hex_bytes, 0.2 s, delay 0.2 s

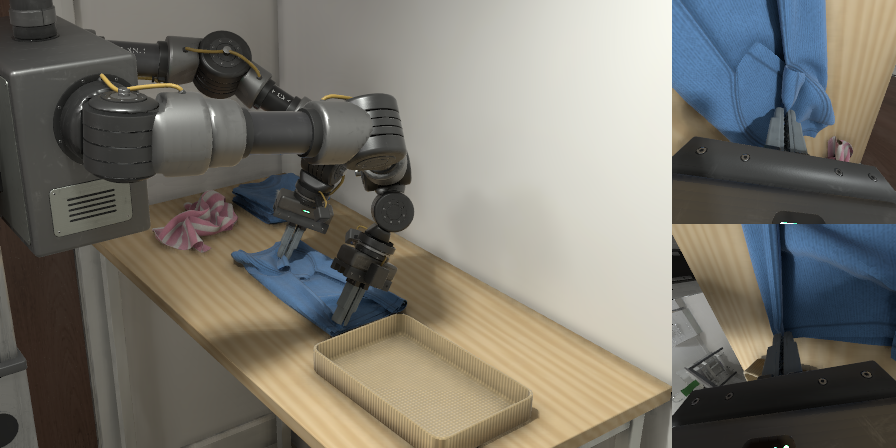R 8 838 1479, -43 85 -31, 69 53 50, 2. L -104 835 1737, -39 92 -4, -92 -40 -8, 4. Base. Camera 867, 0 41 91, 100 0 0

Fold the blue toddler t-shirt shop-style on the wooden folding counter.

7FD8367E7800800800FEB7F97ED806800800800FFF800800800
